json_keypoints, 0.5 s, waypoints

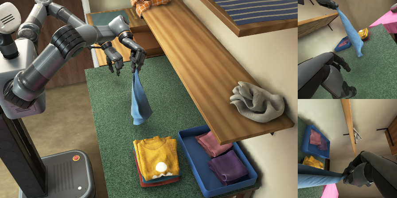R 542 -159 359, -35 -63 -70, 72 -65 23, 0, tips 13 43 124, 24 53 126, 6 45 64, -14 43 57. L 496 149 138, 3 -23 -97, -51 83 -21, 27, tips 17 -17 124, 26 -76 125, 6 -44 75, -13 -40 66. Base. Camera 340 -1093 1070, 20 71 -68, 96 -28 -2
{"right": {"points": [583.5, -83.9, 442.7, 534.7, -152.8, 356.9, 549.1, -165.9, 361.5], "thumb": [13.4, 42.8, 124.1], "index": [24.0, 53.1, 125.6], "middle": [5.6, 45.1, 63.7], "ring": [-13.6, 43.1, 56.6]}, "left": {"points": [492.2, 176.3, 254.6, 484.2, 168.6, 132.9, 508.2, 129.8, 142.7], "thumb": [17.0, -16.7, 124.0], "index": [26.2, -75.9, 125.2], "middle": [5.6, -43.8, 74.7], "ring": [-13.1, -40.0, 66.4]}, "base": [0.0, 0.0, 0.000]}

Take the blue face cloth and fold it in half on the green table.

{"right": {"points": [589.8, -82.9, 438.2, 536.4, -154.3, 357.2, 550.1, -167.8, 362.6], "thumb": [18.5, 61.0, 117.5], "index": [22.1, 34.2, 117.5], "ring": [-13.5, 43.2, 56.6]}, "left": {"points": [492.1, 176.0, 254.5, 484.0, 168.3, 132.7, 508.1, 129.4, 142.6], "thumb": [16.9, -16.8, 124.0], "index": [26.0, -75.9, 125.2], "middle": [5.6, -43.8, 74.1], "ring": [-13.4, -39.5, 66.5]}, "base": [0.2, 0.0, 0.000]}
